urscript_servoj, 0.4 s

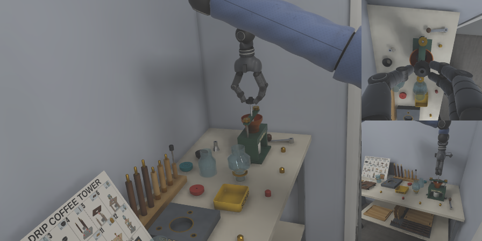R joints 117 24 95 97 70 23 -12, 395 -907 1044, -1 0 -100, -93 37 1, 35, tips 0 -31 177, 15 27 178, -15 27 178. Torso joints 685. Base. Camera 506 687 1620, 11 -92 -37, -99 -6 -13
servoj([2.0488, 0.4190, 1.6495, 1.6951, 1.2221, 0.3945, -0.2169])
rq_move(196)
set_thumb([0.000, -0.031, 0.177])
set_index([0.015, 0.027, 0.178])
set_middle([-0.015, 0.027, 0.178])
set_torso([0.685])
set_base([0.000, 0.000, 0.0000])

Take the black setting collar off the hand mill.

servoj([2.0864, 0.3692, 1.6250, 1.8674, 1.1776, 0.3808, -0.4373])
rq_move(221)
set_thumb([0.000, -0.024, 0.175])
set_index([0.015, 0.021, 0.176])
set_middle([-0.015, 0.022, 0.177])
set_base([0.000, 0.000, 0.0001])
